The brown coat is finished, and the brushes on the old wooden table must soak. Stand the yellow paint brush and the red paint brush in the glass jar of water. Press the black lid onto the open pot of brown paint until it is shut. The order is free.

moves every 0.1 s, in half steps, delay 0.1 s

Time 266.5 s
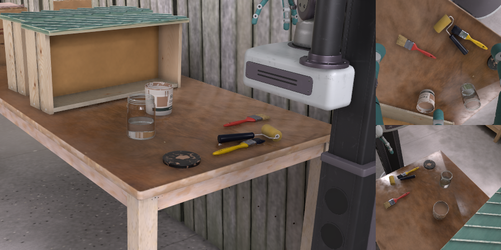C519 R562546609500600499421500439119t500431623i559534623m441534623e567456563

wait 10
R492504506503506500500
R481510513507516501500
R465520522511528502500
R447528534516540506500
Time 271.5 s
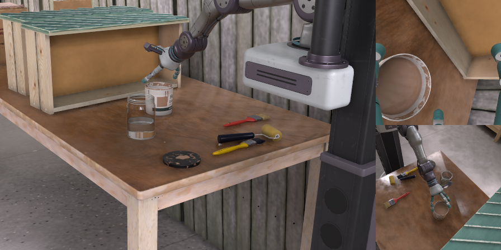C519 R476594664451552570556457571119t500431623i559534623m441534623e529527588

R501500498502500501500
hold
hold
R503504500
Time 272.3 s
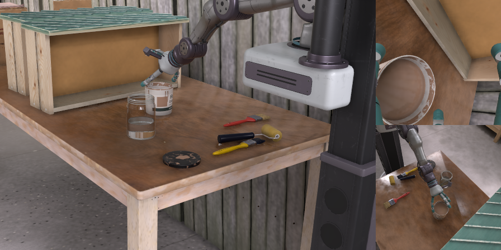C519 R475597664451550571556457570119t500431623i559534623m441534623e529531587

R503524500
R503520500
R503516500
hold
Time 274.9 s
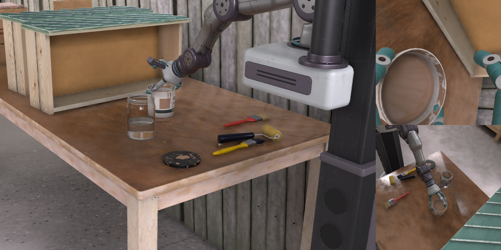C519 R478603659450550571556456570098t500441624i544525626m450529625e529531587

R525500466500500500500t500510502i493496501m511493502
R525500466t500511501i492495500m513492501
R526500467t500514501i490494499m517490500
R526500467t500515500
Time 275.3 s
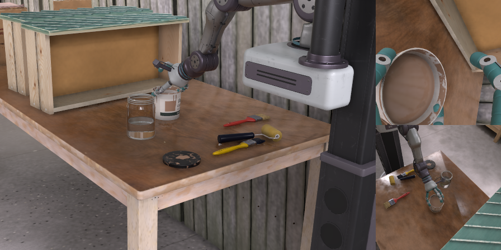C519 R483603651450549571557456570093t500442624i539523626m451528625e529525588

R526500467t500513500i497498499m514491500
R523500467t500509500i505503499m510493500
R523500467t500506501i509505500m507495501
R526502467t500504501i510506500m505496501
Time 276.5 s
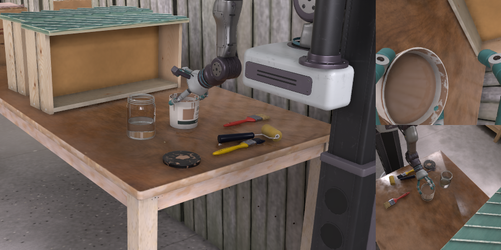C519 R498603631450550571557457570101t500442623i548527623m449529623e529518588

R509498489t500506501i496497501m507496502
Rt500503501i498499500m504498501
R504496498t500499500i501500500m499500500
Rt500497500i504502500m497501500
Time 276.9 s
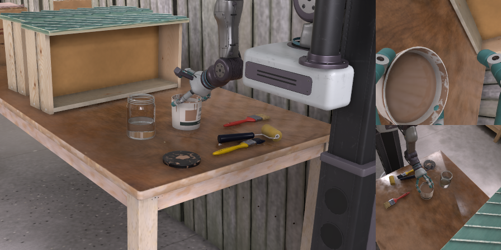C519 R499603629450550571557457570099t500442623i546527624m450529623e529518588

R503494500t500495500i506503500m496503500
R503490500t500491500i510506500m491505500
R503484500t500493500i510506499
R503476500t500495500i507504499
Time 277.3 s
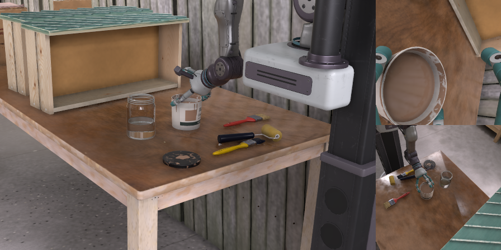C519 R499602629450550571557457570112t500436623i552530624m445532623e529517588

R501466498m499500500
R501468498
R503482500
hold
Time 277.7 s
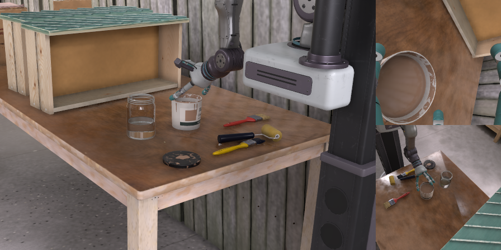C519 R499596629450550571557457570119t500431623i559534623m440535623e529511587

hold
hold
hold
R502494494498500499500
R504492483494498495500
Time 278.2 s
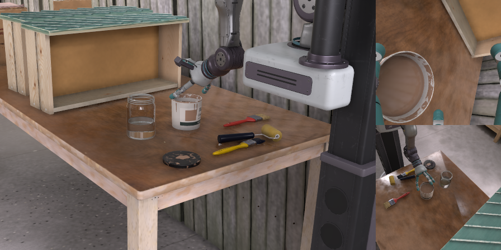C519 R499596629450550571557457570119t500431623i559534623m440534623e529510587

R504492459486494488500
R503496436478490483500
R501506411468486475500
R497518391464480469500
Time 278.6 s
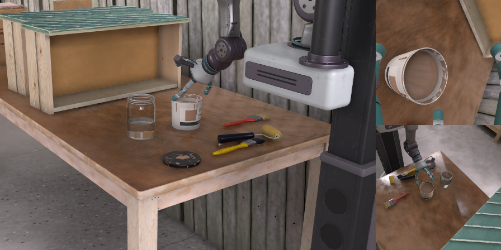C519 R500595618453563561548461578119t500431623i559534623m440534623e528503585

R493528383461476466500
R490534380462476464500
R487538380463474463500
R486542379465472461500
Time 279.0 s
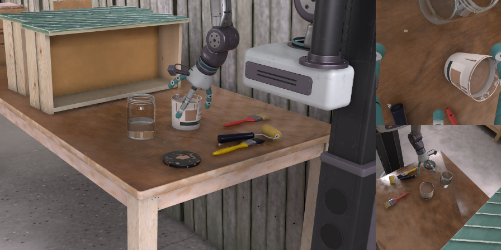C519 R499602593464587533525474593119t500431623i559534623m440534623e521495576

R484548381467470461500
R485554386472470462500
R487556399478472465500
R490554417484474470500
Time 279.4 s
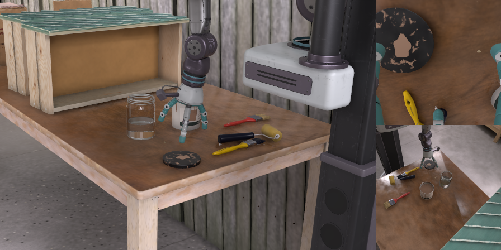C519 R497613568487599508499492600119t500431623i559534623m440534623e511498564

R493542444490482481500
R498526466495490490500
R500512484497496495500
R501504496498498499500
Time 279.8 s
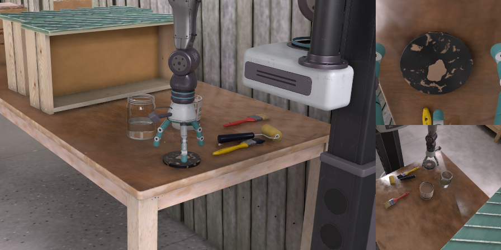C519 R496621558499600500486499599119t500431623i559534623m440534623e504507556

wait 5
R502500501
hold
hold
hold
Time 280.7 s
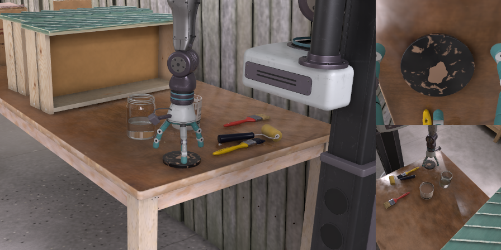C519 R496622557500600500486500599119t500431623i559534623m440534623e504508555

R503500500t500503500i497498501m503498501
R503506500t500507502i491495503m510494503
R503510500t500502500i499499500m502499500
R503510500t500505501i494496502m507496502
R506510500t500500498i502501498m498501498
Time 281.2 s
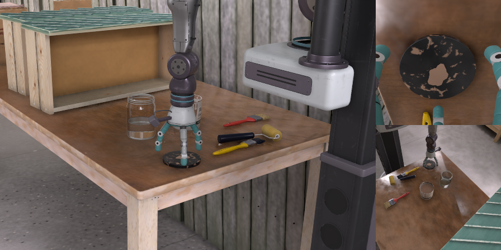C519 R496623557500600500486500599112t500436625i554531625m446531625e503509555

R506510500t500502501i497498501m504498501
R503508500t500499499i502501498m497502498
R500508500i502501499
R502510501t500499499
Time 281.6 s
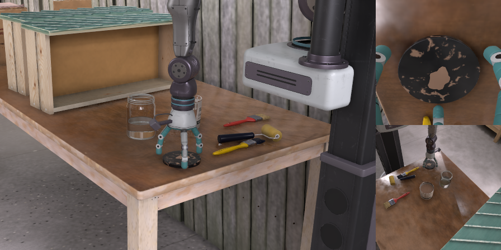C519 R496625557500600500486500599111t500437624i553531624m447531624e503511555

R503510500
R503510500
R503510500
R502510501
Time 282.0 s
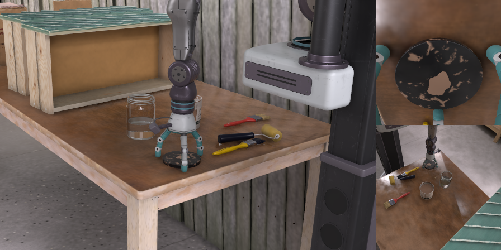C519 R496628557500600500486500599115t500436623i555532624m444532623e503513556

R503498500
hold
hold
R502500501
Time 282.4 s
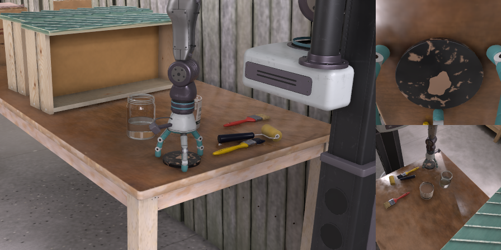C519 R497627557500600500486500599115t500436623i555532623m444532623e503513556

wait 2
R500498500t500504501i497498501m505497502
R500496500t500508502i491495503m510494503
Rt500514502i484491503m517490503
Rt500516502i481489502m520488502
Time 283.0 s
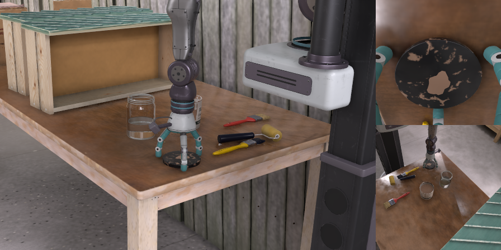C519 R496627557500600500486500599109t500438624i553531624m447531624e503513555

R503500500t500513501i484491501m518490501
Rt500512500i485492500m517490500
hold
hold
R503492503
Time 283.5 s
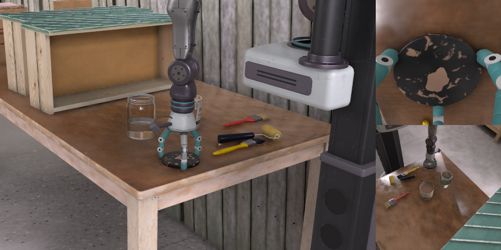C519 R496627557500600500486500599094t500445624i546526626m453527625e503513556

R503482508
R503462521500498500500
R505446536500496500500
R507432556500494500500
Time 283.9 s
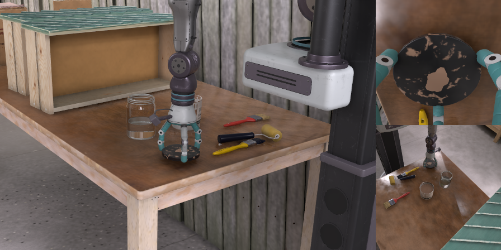C519 R496623560500600500485500599094t500445624i546526626m453527625e504509557

R506426572498492499500
R507430583498488499500
R508438592500486500500
R508450597500484500500
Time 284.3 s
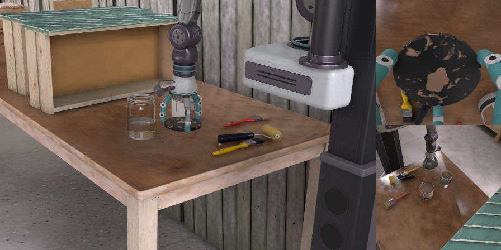C519 R497606577500600500477500597094t500445624i546526626m453527625e512496565

R510460601500482500500
R509472606500480500500
R509482609502478501500
R509492609502476501500
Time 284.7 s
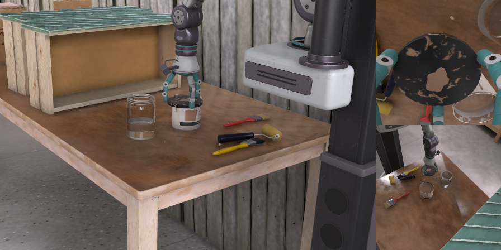C519 R498599599500600500464500593094t500445624i546526626m453527625e521494575

R509498606500474500500
R507504596500474500500
R507508580502478501500
R505506555502486501500
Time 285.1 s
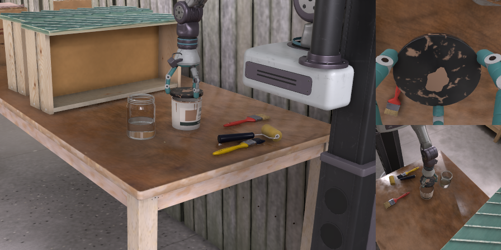C519 R499599621501600499447501585094t500445624i546526626m453527625e527505584

R504504532502490501500
R503502515
hold
hold
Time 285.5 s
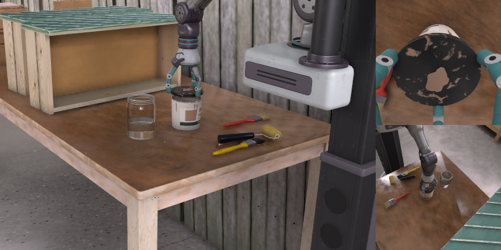C519 R500600627500600500442501581094t500445624i546526626m453527625e529513587

hold
R502500501
R502504501
R502510501
R502510501502502501500i487491501m515491501
